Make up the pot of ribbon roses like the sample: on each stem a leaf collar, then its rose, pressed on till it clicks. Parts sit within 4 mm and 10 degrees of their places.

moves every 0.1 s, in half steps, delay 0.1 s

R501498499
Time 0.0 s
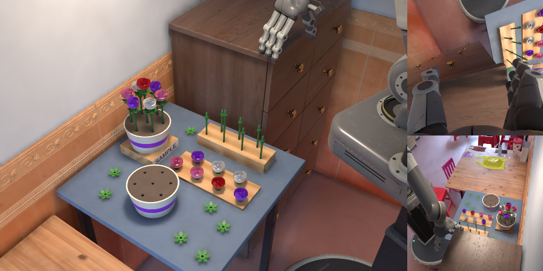C541 R566676568500600500418500443152t500408676i530590678m500590678r470590678e594550492

R500494500
R500486500
R500478500
R500476500
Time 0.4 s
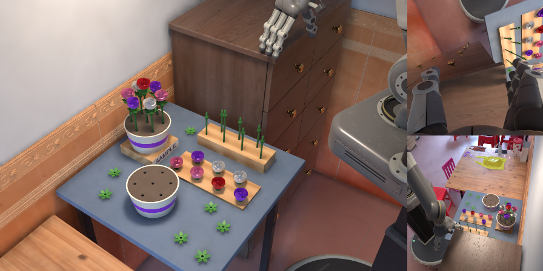C541 R566674568500600500418500443152t500408676i530590678m500590678r470590678e594549491

R500484500
hold
hold
hold
Ri500503499r500503499
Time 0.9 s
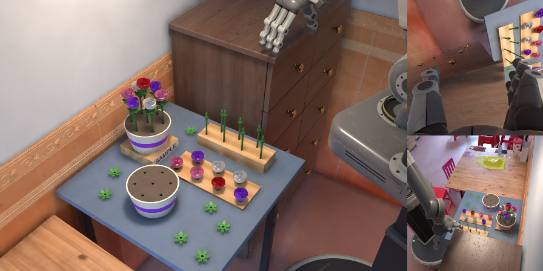C541 R566671568500600500418500443152t500408676i530590678m500590678r470590678e596548490

Ri500513494r500513494
Ri500520490r500520490
Ri500527483r500527483
Ri500521485r500521485
Ri500514489r500514489
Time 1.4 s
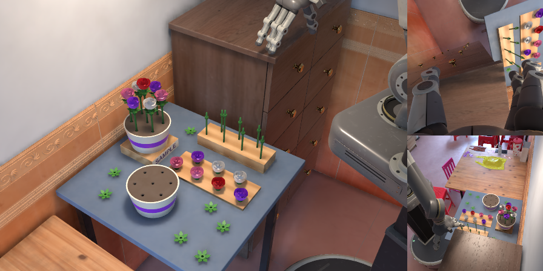C541 R566671568500600500418500443152t500407676i530610668m500590678r470610668e596548490

Ri500507494r500507494
hold
hold
B500500502
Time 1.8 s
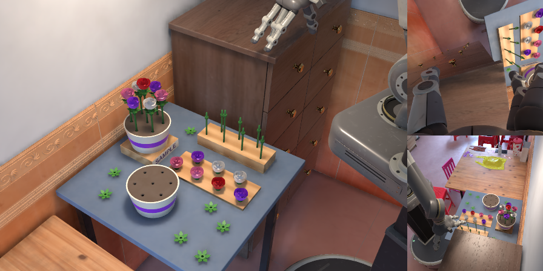C541 R566671568500600500418500443152t500407676i530624657m500590678r470624657e596549490

B500500509
B500500518
B500500527
R499498499 B500500536
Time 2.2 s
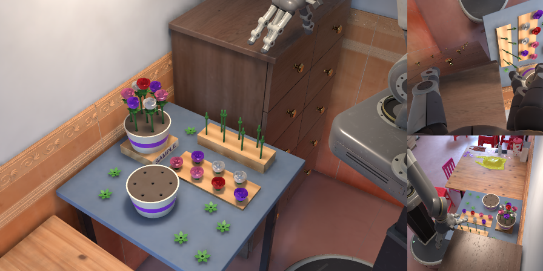C541 R562671565500600500420500440152t500407676i530625657m500590678r470625657e595548489

B500500544
R499500499 B500500550
B500500557
R499500499 B500500563
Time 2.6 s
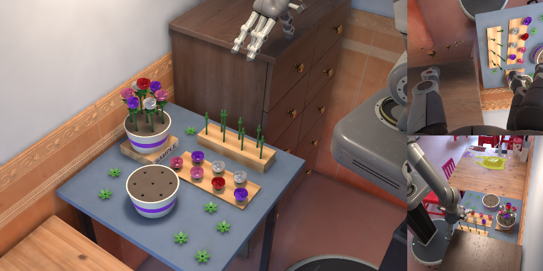C541 R546671555500600500430500429152t500407676i530625657m500590678r470625657e590548484

B500500568
B500500572
B500500575
B500500578
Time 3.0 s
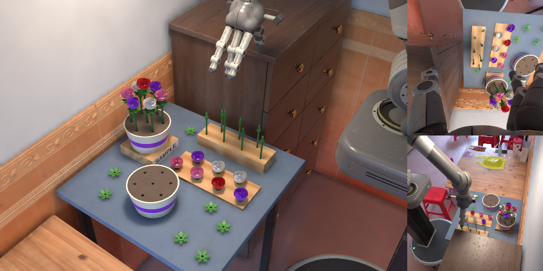C541 R525671534500600500447500415152t500407676i530625657m500590678r470625657e583548476

B500500580
B500500580
B500500579
R500500500 B500500578
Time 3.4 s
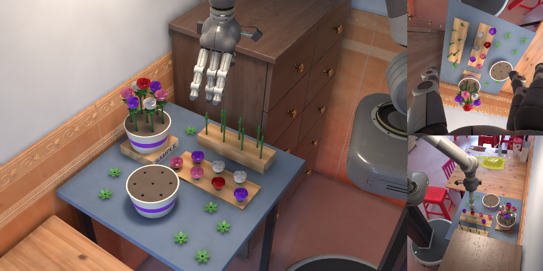C541 R508671507500600500469500405152t500407676i530625657m500590678r470625657e579548464

B500500575
B500500571
B500500567
B500500562
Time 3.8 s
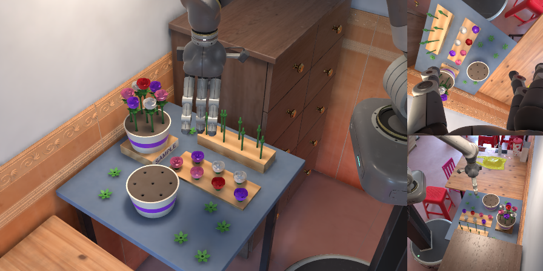C541 R498671478500600500492500400152t500407676i530625657m500590678r470625657e577549452

B500500556
R501500501 B500500549
B500500542
B500500534
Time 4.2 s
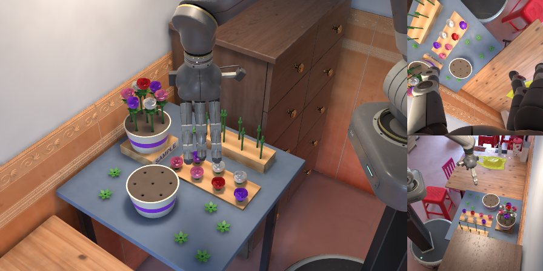C541 R495671456500600500508500400152t500407676i530625657m500590678r470625657e577548443

B500500525
R500500503 B500500516
B500500508
B506500502
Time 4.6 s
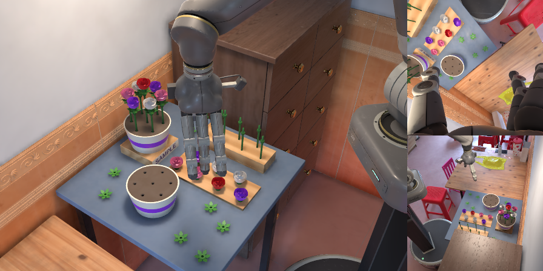C541 R495671447500600500515500401152t500407676i530625657m500590678r470625657e578548439

B519500499
B532500499
R492504500 B535500499
B528500499
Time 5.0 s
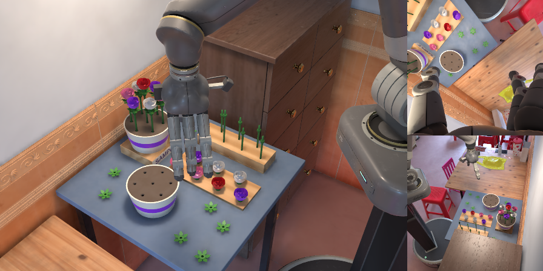C541 R485671445500600500515500401152t500407676i530625657m500590678r470625657e571548438

hold
hold
hold
hold
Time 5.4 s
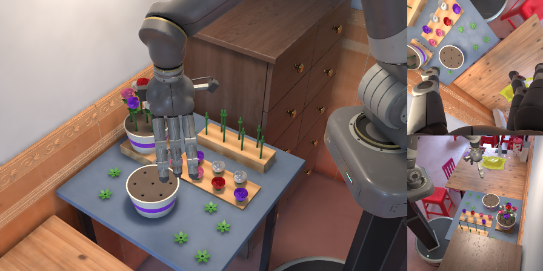C541 R481671445500600500515500401152t500407676i530625657m500590678r470625657e563549437

hold
hold
hold
hold
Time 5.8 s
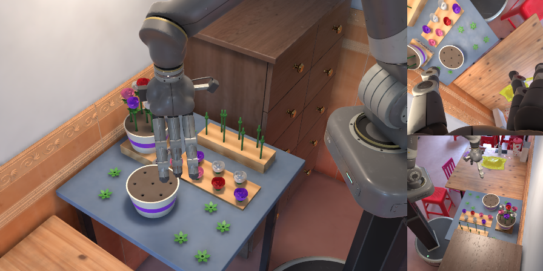C541 R481671445500600500515500401152t500407676i530625657m500590678r470625657e564548437

hold
R500506500500504500500t500504500m500496500
R500516500500510500500t500512500m500488500
R500530500500518500500m500489500
